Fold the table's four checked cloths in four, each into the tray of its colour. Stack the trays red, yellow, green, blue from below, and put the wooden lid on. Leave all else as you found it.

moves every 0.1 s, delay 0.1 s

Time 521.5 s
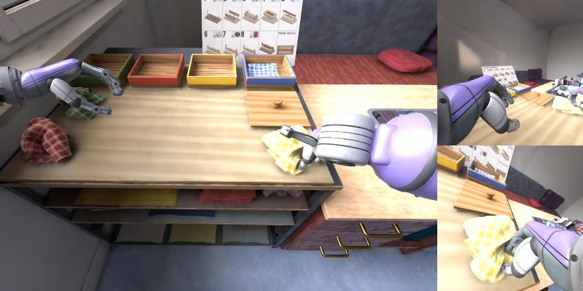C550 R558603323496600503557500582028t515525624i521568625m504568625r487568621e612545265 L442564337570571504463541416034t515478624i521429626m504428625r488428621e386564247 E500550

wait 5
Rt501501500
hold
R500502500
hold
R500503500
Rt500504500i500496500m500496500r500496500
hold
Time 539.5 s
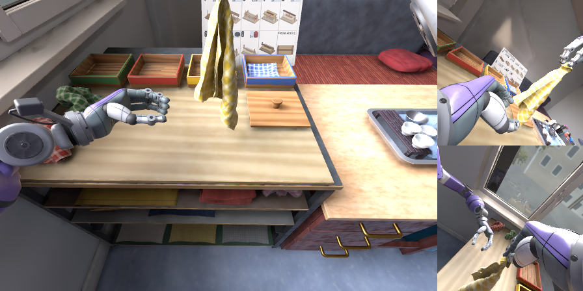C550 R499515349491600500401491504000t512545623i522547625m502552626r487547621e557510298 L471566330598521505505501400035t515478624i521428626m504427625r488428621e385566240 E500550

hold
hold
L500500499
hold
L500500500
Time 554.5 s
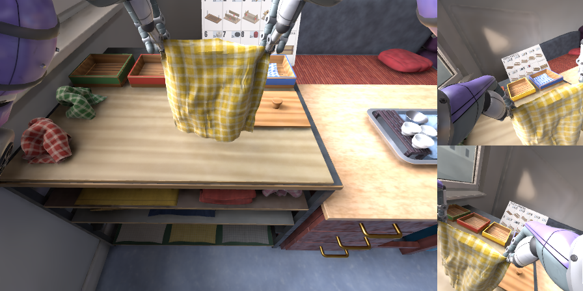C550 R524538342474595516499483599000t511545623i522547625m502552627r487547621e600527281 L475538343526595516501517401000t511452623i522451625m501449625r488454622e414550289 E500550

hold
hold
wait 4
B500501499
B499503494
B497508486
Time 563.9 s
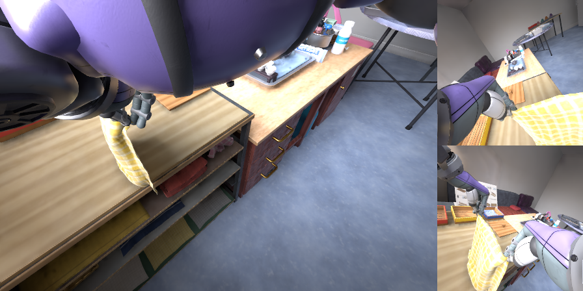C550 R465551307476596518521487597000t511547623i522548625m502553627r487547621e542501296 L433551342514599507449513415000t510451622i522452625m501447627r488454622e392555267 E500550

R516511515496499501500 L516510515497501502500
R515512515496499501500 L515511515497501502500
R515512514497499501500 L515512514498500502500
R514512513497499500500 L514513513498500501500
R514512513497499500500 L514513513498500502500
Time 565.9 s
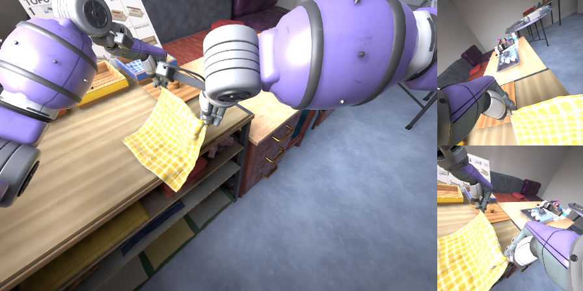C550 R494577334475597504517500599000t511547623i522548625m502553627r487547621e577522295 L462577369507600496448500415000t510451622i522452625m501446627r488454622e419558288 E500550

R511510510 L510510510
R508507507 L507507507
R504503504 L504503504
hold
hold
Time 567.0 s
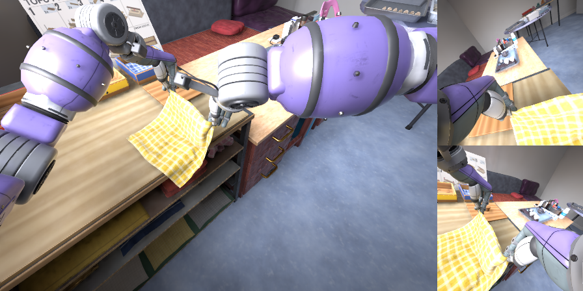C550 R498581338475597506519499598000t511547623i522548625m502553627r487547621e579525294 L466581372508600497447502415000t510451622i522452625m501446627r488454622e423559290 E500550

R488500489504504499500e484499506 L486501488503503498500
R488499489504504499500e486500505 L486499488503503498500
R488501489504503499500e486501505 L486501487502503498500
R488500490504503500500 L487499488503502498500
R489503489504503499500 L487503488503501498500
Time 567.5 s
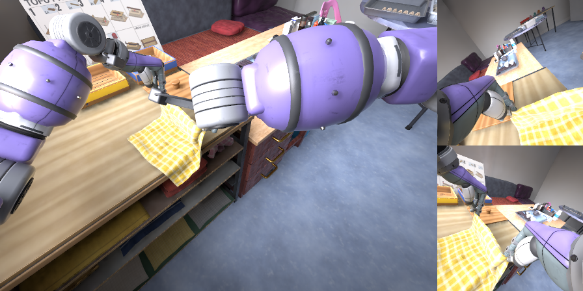C550 R492582333477596514524491597000t511547623i522548625m502553627r487547621e572525297 L459582366512599502443508418000t510451622i522452625m501446627r488454622e415563284 E500550

R488503489504502499500 L486503489504500497500
R488505490504501499500 L486505489504500497500
R489506490504501499500 L487506488503500497500
R489506490504501499500 L488507489503500497500
R489507490504501499500 L488507489504500497500
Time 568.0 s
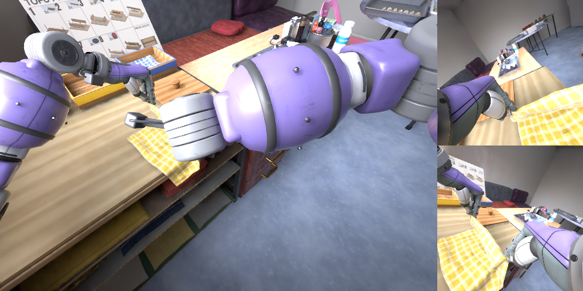C550 R486584328479595522527484595000t511547623i522548625m502553627r487547621e564527299 L452584360517598508444516419000t510451622i522452625m501446627r488454622e407568275 E500550

R489508491505502499500e480504503 L488508489504500498500
R490509490505502499500 L488508489504500497500
R490509491505501499500 L488510490504500497500
R490511491505501499500 L488511490504499497500
R490511492505501499500 L489511491504499497500
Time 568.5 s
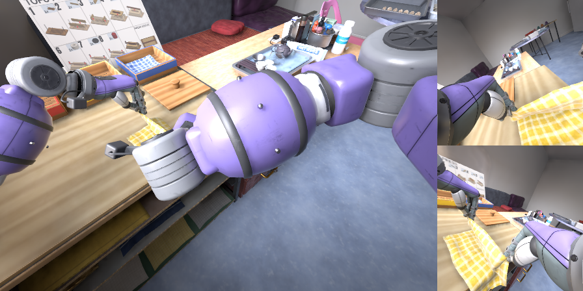C550 R480588323481593531529475593000t511547623i522548625m502553627r487547621e554530301 L446588355521596516445525420000t510451622i522452625m501446627r488454622e401572264 E500550

R491513492505502499500 L490513491504500497500
R493513493505502499500 L491514492504500497500
R494515493504501499500 L492515493504500497500
R494515495504501499500e485509498 L494515494503500498500
R495516496503501499500 L495516495503500498500
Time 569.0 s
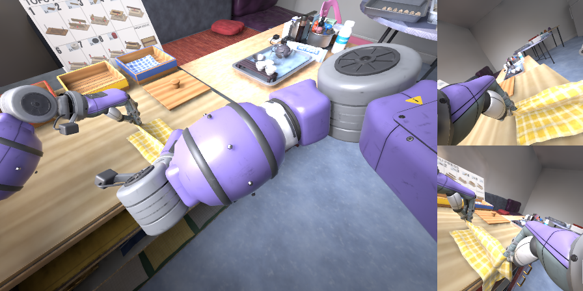C550 R476594320484591539531467589000t511547623i522548625m502553627r487547621e545536301 L442594351527594523447534422000t510451623i522452625m501447627r488454622e398576255 E500550

R496513497503501499500 L496513497
R498510497e495513498 L497511498502500499500
R499505498e500510499
R500502500e502504500 L500502499
hold
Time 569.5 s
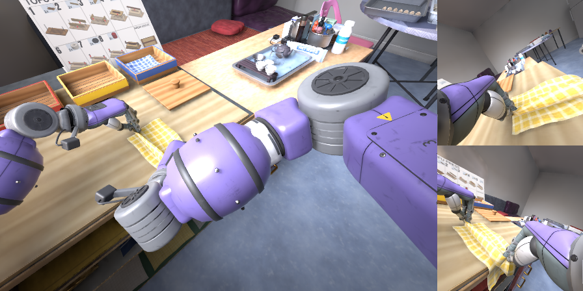C550 R475599318485590542531464588000t511547623i522548625m502553627r487547621e541542299 L440599350528592526448537423000t510451623i522452625m501447627r488454622e398579250 E500550

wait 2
R499500499
R497500498 L499500499499500501500
R496500496500499500500 L498500498
R495500495500498500500e498507498 L498500497499500502500
R494500494e499511498 L498501497499500502500
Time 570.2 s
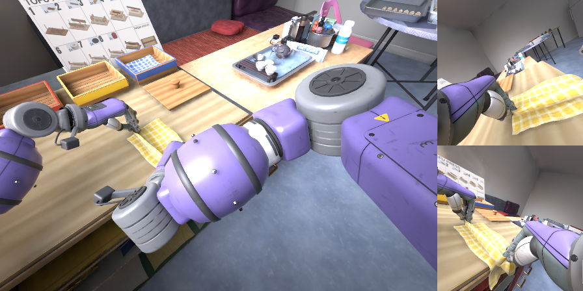C550 R474600318485590542531464588000t511547623i522548625m502553627r487547621e540542299 L440599350527593525448536423000t510451623i522452625m501447627r488454622e397578250 E500550

R494499494501499500500e498511498 L498501498498500502500
R494500494501498500500e498509498 L498501497498500502500
R494500494e498510497 L497499497499500502500
R495500494500499500500e499510497 L498500497499500502500
R495500495500499500500e498510497 L498501498499500502500
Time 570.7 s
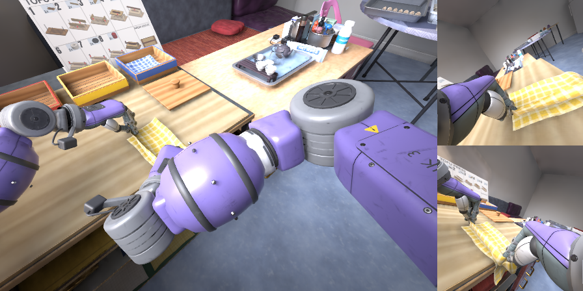C550 R471600315484589542528463589000t511547623i522548625m502553627r487547621e539547298 L438600348524595522447532422000t510451623i522452625m501447627r488454622e396577249 E500550

R496500496e499508498 L498501498499500502500
R497500497500499500500e500508498
R498500498
hold
R500500500
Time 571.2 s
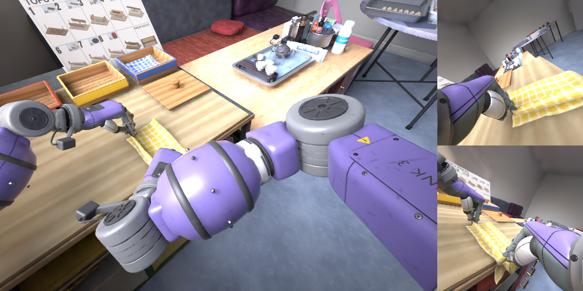C550 R469599313484589542526463589000t511547623i522548625m502553627r487547621e538551297 L438600347522595521446530421000t510451623i522452625m501447627r488454622e395576249 E500550

hold
hold
R502497502499499501500 L501496501499501501500
R504493503498499501500 L502493502498501502500
R507489506497499501500 L504489504498500502500
R509487507495499501500 L506486505497500502500
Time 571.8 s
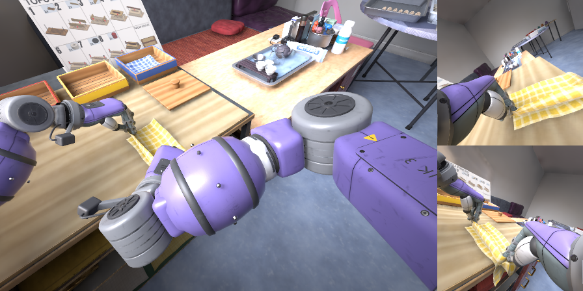C550 R470598314482590540526465590000t511547623i522548625m502553627r487547621e540550297 L438598348520596519445527421000t510451622i522452625m501447627r488454622e395576251 E500550

R510487509495499501500 L507485507497501502500
R510487509495498501500 L507486508497501502500
R510488510495498501500 L508488507497500502500
R511488510495499501500 L509487508498500503500
R511488510495499501500e519487502 L509488508498500503500
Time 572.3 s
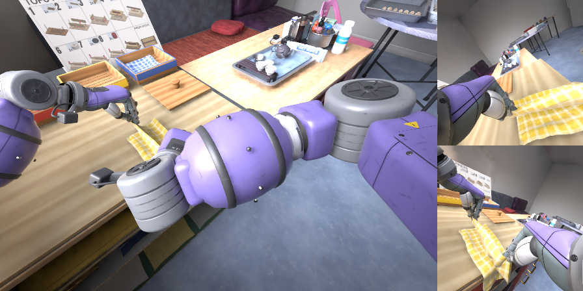C550 R474592317480593532524473593000t511547622i522548625m502553627r487547621e550546299 L441592351517597514444522420000t510451622i522452625m501447627r488454622e397573258 E500550

R511488510495499501500 L509488509497500502500
R511488511495499501500 L510488510497499502500
R512489512495499501500 L511488510497499502500
R512489512496499501500 L511489510497499502500
R512490512496499501500 L512491511497500502500
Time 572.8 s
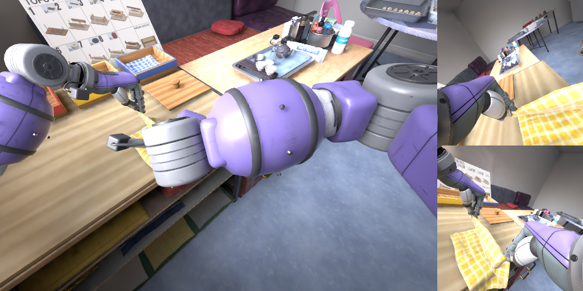C550 R481585323478595522523483596000t511547622i522548625m502553627r487547621e559541299 L447585355513599509444515418000t510451622i522452625m501447627r488454622e401569268 E500550

R512491512495500501500 L512492512498500502500
R513493513495500500500 L512493512498499502500
R513496513496500501500 L513495512497499502500
R513498513496500501500 L513498512
R515499515e516495496 L515500514498500502500
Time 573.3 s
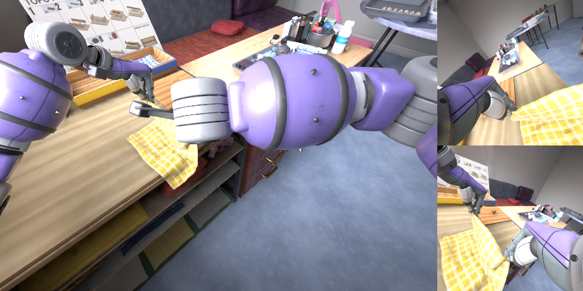C550 R486582329477596515522490597000t511548622i522548625m502553627r487547621e568538298 L452582361509599505445509417000t510451622i522452625m501446627r488454622e408566277 E500550

R516499515498501500500 L515500515
R514500513498502500500 L513499513499500501500
R510500510 L510500509499500501500
R501501502501503500500 L501500503500501500500
R494500496504505499500 L492500496502502499500
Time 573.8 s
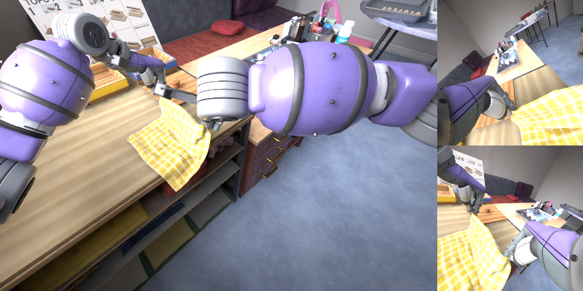C550 R493582335476596512524494597000t511549622i522546624m502553628r487547621e574537296 L459582367507600502445506417000t510451622i522452625m501446627r488454622e415563284 E500550

R487500491506506498500 L484500490503502498500
R484500489506506498500 L481500487503502498500
R485501488506504499500 L483501486503501498500
R487502487505503499500e480501504 L485502486503501498500
R489504487505502498500 L487504486503500497500
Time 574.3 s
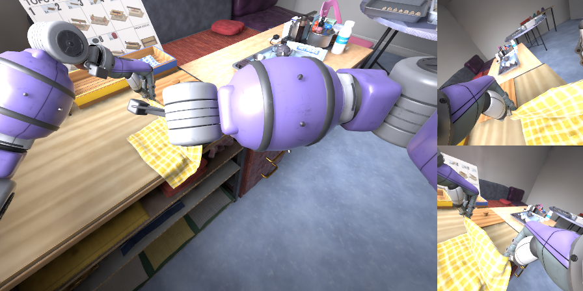C550 R487582331480595523533484593000t510550622i522546624m502553628r487547621e565538298 L452582362510599507443511419000t510451622i522452625m501446627r488454622e409566278 E500550

R490506488505502498500 L487506486504500497500
R490508489505502498500 L487508487504500497500
R490509489504501499500 L488509488504500497500
R491510489504501499500 L489510488504500497500
R491511489504501499500 L489511489504500498500
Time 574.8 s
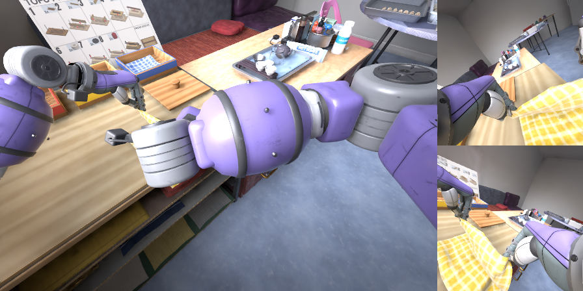C550 R482586326483593531535476591000t510550622i522546624m502553628r487547621e556541300 L446585355516598514444520420000t510451622i522452625m501446627r488454622e402570267 E500550

R491512490504501498500 L490512489503500498500
R491513490504501498500e482507499 L490513490503500497500
R492514491504501499500e484506499 L492514491503500497500
R493515492504501499500 L492515492503500498500e493504482
R495516494503501499500 L494516493503500499500e494503485
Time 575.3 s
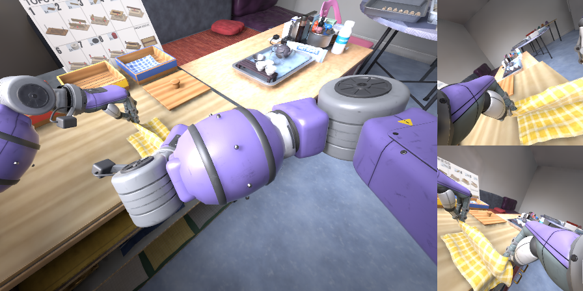C550 R478592321486591539536468588000t510550622i522546624m502553628r487547621e547545299 L441592350520596520445528421000t510451622i522452625m501447627r488454622e397574256 E500550

R496516495 L495516494502500499500
R498514497 L496515496
R498510498501500500500 L497510498
L499506499
R500502499
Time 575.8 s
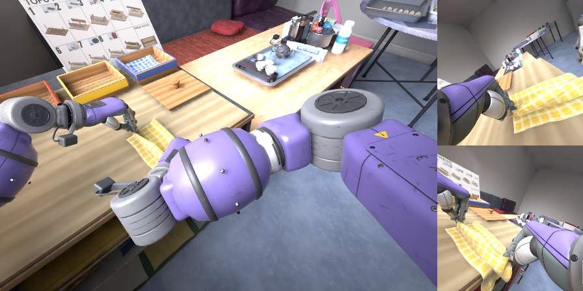C550 R476599319487590541536465587000t510550622i522546624m502553628r487547621e543549298 L439599348521595522446530422000t510451622i522452625m501447627r488454622e395576251 E500550

hold
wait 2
R501497501498500500500 L502496502
R502493502497500501500 L504493505499500501500
R504489504495499502500 L508489508497500502500
R506487506494498502500 L510487510496500503500
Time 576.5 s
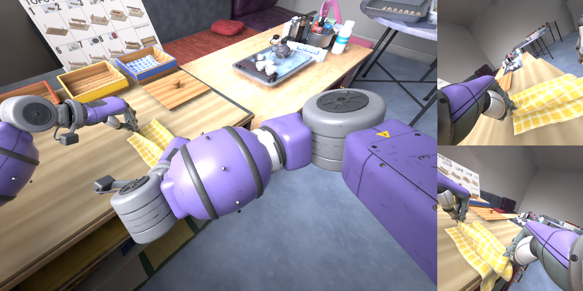C550 R476598319487591540537467587000t510550622i522546624m502553628r487547621e544549298 L440598349521595521446529421000t510451622i522452625m501447627r488454622e396575252 E500550

R507487508493498502500 L511487512495501503500
R507489507493498502500 L511489512496501503500
R508490508492498502500e518488502 L511490512496500503500
R509492509493499502500e518490501 L512491512496500503500
R510493510494499502500 L512493513496500502500
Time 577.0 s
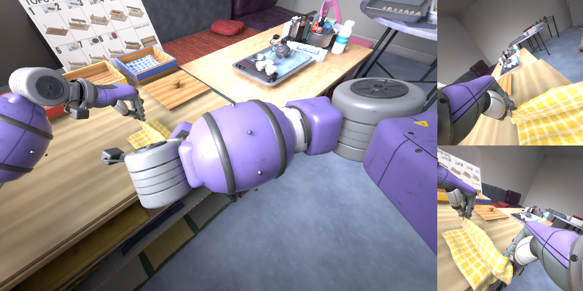C550 R479592322482594529535478591000t510550622i522546624m502553628r487547621e553545299 L445592354517598514444521420000t510451622i522452625m501446627r488454622e400572263 E500550

R510495512496499501500 L512495514497500502500
R512496513496499501500 L512496514497500503500
R513496514496499501500 L513496515497501503500
R515496515496498501500 L514496515497501502500
R515497516497498501500 L514497515497500502500
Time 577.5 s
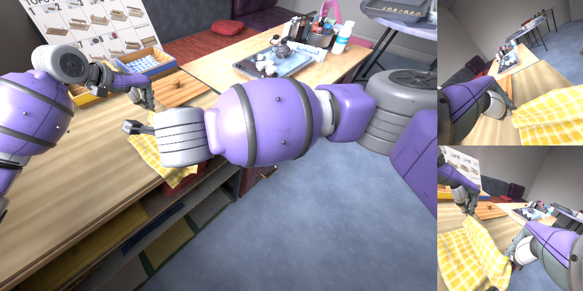C550 R484590328480596519534488593000t510550622i522546624m502553628r487547621e562542299 L451589360512599508443513419000t510451622i522452625m501446627r488454622e407569274 E500550

R515498516497499501500 L513497515497500503500
R514499515496499502500e516494497 L513498515497500503500
R514500515 L513500515497500502500
R514501514497499501500 L513501515498500501500
R513503513 L513502514498501501500
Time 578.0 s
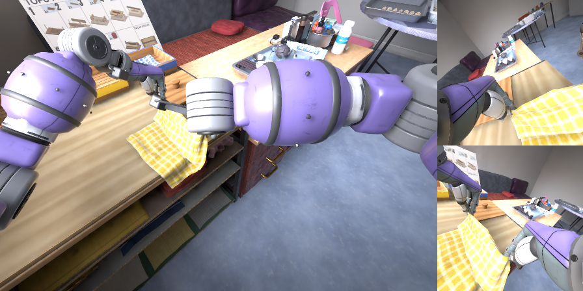C550 R492588336477596513532495595000t510550622i522546624m502553628r487547621e571540297 L459588368508600501443505418000t510451622i522452625m501446627r488454622e416565283 E500550

R513505513498500500500 L512504513499501502500
R513506514498500500500 L512506514499500502500
R513507514498499501500 L512507514499500501500
R511507511i496478487 L511506511499500501500
R508506507499500500500 L508504508499500501500
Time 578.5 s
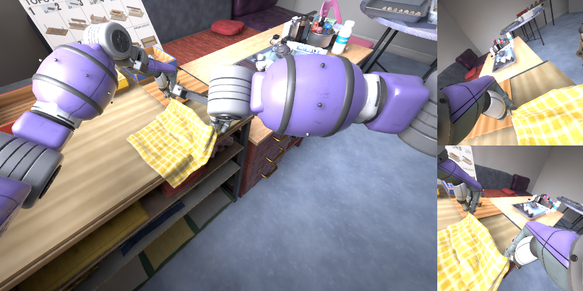C550 R499590343476597509531499595000t510550622i522546624m502553628r487547621e576540295 L465590375506600498442502419000t510451622i522452625m501446627r488454622e425561290 E500550

R504503503
L501501502
hold
hold
hold
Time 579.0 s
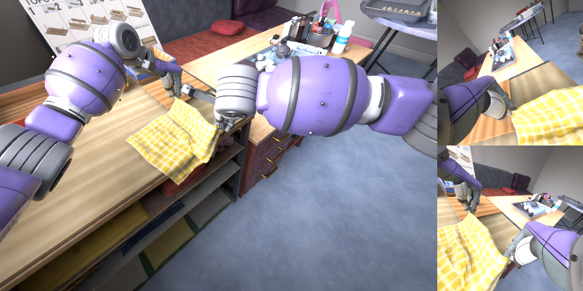C550 R501592345476597508531500595000t510550622i521546624m501553628r487547621e577541294 L467592377505600497442500419000t510451622i522452625m501446627r488454622e429560292 E500550

R500500500
hold
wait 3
R498497497500499500500 L497496498
R495492494500498500500 L495492495500499500500
R491487490501498500500e498492502 L492487491501499499500
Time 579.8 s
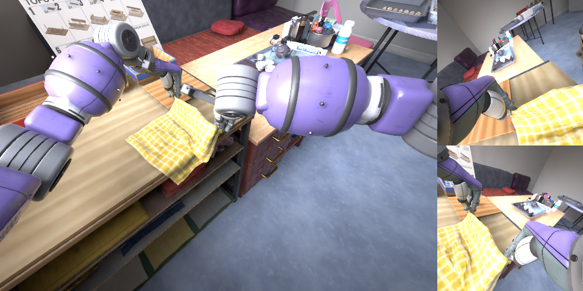C550 R501592345476597508530500595000t510550621i521545624m501554628r487547621e577541294 L467591377505600497442500419000t510451622i522452625m501446627r488454622e428560291 E500550

R488484487501497500500e496490503 L490484489501499499500
R487482485501497500500e495490503 L489482488501498499500
R488482486501497500500e494491503 L489482488
R488482486502497500500 L489482488501498499500
R488482486501497499500 L488482488
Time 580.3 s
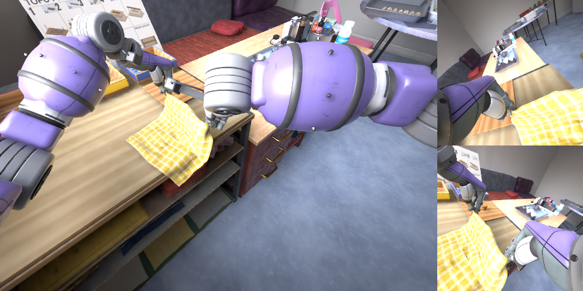C550 R495584339475596508526498597000t510550621i521545624m501554628r487547621e575537296 L462583372506600499444503417000t510451622i522452625m501446627r488454622e421561288 E500550

R487481485501496500500 L488481488500498499500
R487481486501496500500 L488481488500498499500
R488482486501497500500 L488482488501498499500
R488481486501498500500 L488481487501499499500
R487480486502499500500e488487504 L487480487501499499500
